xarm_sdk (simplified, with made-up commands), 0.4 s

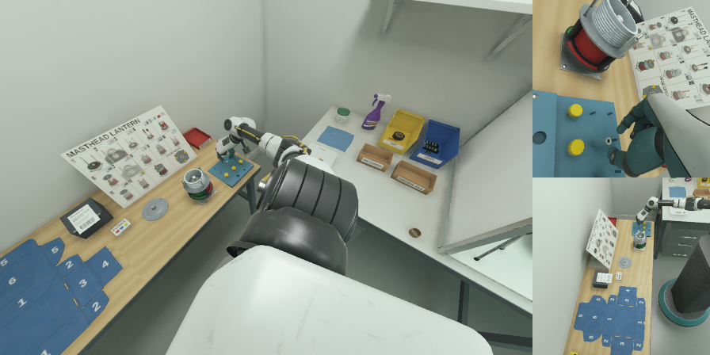R 432 -570 875, 16 -14 -98, 79 62 4, 11, tips 15 28 124, 15 66 125, 7 43 74, -10 40 66, -21 39 59. Base. Head -69 54. Camera 17 -75 1553, 22 -55 -81, -93 -37 0
arm.set_servo_cartesian([432.0, -570.4, 875.0, 177.6, 11.8, 127.6])
arm.set_gripper_position(100)
arm.move_thumb(15.5, 28.2, 123.8)
arm.move_index(15.2, 65.7, 125.5)
arm.move_middle(6.5, 43.4, 74.0)
arm.move_ring(-9.8, 39.8, 66.2)
arm.move_little(-21.5, 39.1, 59.4)
base.move(0.0, 0.0, 0.0)
head.move(-68.5, 53.9)

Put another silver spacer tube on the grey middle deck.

arm.set_servo_cartesian([432.9, -569.9, 846.4, 177.7, 11.9, 127.7])
arm.set_gripper_position(102)
arm.move_thumb(15.4, 28.2, 123.8)
arm.move_index(15.0, 65.4, 125.4)
arm.move_middle(5.7, 43.7, 74.1)
arm.move_ring(-9.9, 39.8, 66.4)
arm.move_little(-20.9, 38.8, 59.6)
base.move(0.0, -0.1, 0.0)
head.move(-68.5, 53.8)
